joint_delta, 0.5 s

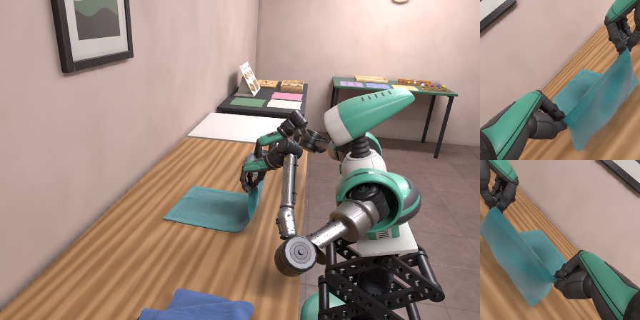R joints 85 54 -39 138 64 -95 51, 465 -118 974, 17 5 -98, 94 30 17, 0, tips 15 46 123, 23 54 127, 4 44 122, -12 47 122, -28 49 109. L joints 79 47 -33 137 60 -101 48, 468 116 976, 16 -5 -99, -94 30 -17, 0, tips 16 -43 125, 22 -53 126, 5 -51 126, -12 -47 122, -28 -49 110. Torso joints 122. Base. Camera 298 1209 1540, 18 -90 -39, -98 -21 3

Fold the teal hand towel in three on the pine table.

R504484482476489491498500t506534480i495473487m501496498r500501500l500500500 L500491487472495504484500t505461478i496525488m499510494r500499500l500500500 B500500500
